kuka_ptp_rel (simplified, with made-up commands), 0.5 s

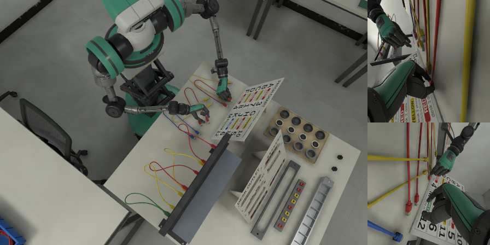R joints 21 19 -38 106 33 -41 -77, 522 32 50, 80 10 -59, -11 99 1, 16, tips 15 25 125, 15 68 125, 6 44 74, -10 40 66, -21 39 59. L joints 20 66 -45 107 61 -7 -72, 524 244 12, 81 10 -57, -13 99 0, 2, tips 15 -34 124, 16 -58 126, 6 -43 73, -10 -40 65, -21 -39 58. Torso joints 228. Base. Camera 796 -414 1310, -26 25 -93, 70 71 0

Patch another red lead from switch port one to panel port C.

R: PTP_REL {A1 0.29, A2 -2.04, A3 -0.68, A4 -0.93, A5 -2.05, A6 -0.35, A7 0.69}
R: GRIP(15.7)
L: PTP_REL {A1 2.20, A2 3.93, A3 -2.04, A4 1.92, A5 1.72, A6 1.06, A7 1.43}
L: GRIP(0.4)
L: SET_thumb({thumb_x -0.2, thumb_y 5.0, thumb_z 1.2})
L: SET_index({index_x -0.4, index_y -4.1, index_z 1.5})
L: SET_middle({middle_x -0.5, middle_y -0.3, middle_z -4.2})
L: SET_ring({ring_x 0.1, ring_y 0.0, ring_z -4.2})
L: SET_little({little_x -0.3, little_y -0.6, little_z -2.8})
